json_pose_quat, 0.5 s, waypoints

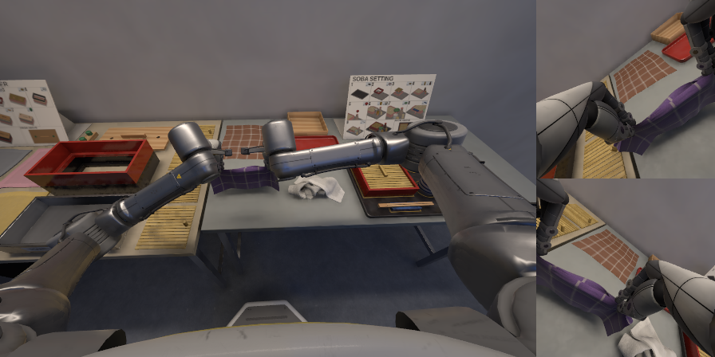R 603 -33 964, 0 -1 -100, 100 -1 0, 0, tips 17 42 135, 27 52 135, 6 52 135, -12 52 131. L 603 149 962, 0 0 -100, -100 0 0, 0, tips 16 -38 135, 26 -51 135, 7 -54 137, -11 -51 132. Base. Head -3 50. Camera 133 -3 1452, 64 -3 -77, -5 -100 0
{"right": {"position": [0.603, -0.033, 0.964], "rotation": [0.001, 0.709, 0.705, -0.003], "gripper": 0.000, "thumb": [0.017, 0.042, 0.135], "index": [0.027, 0.052, 0.135], "middle": [0.006, 0.052, 0.135], "ring": [-0.012, 0.052, 0.131]}, "left": {"position": [0.603, 0.149, 0.962], "rotation": [0.000, -0.707, 0.707, -0.001], "gripper": 0.000, "thumb": [0.016, -0.038, 0.135], "index": [0.026, -0.051, 0.135], "middle": [0.007, -0.054, 0.137], "ring": [-0.011, -0.051, 0.132]}, "base": [0.000, 0.000, 0.000], "head": [-0.051, 0.873]}

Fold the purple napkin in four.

{"right": {"position": [0.622, -0.033, 0.936], "rotation": [-0.014, 0.707, 0.707, -0.013], "thumb": [0.020, 0.066, 0.125], "index": [0.022, 0.040, 0.130], "middle": [0.005, 0.046, 0.132], "ring": [-0.012, 0.052, 0.132]}, "left": {"position": [0.622, 0.150, 0.936], "rotation": [-0.014, -0.707, 0.707, 0.015], "thumb": [0.019, -0.063, 0.126], "index": [0.021, -0.039, 0.130], "middle": [0.006, -0.045, 0.132], "ring": [-0.011, -0.052, 0.132]}, "head": [-0.050, 0.873]}
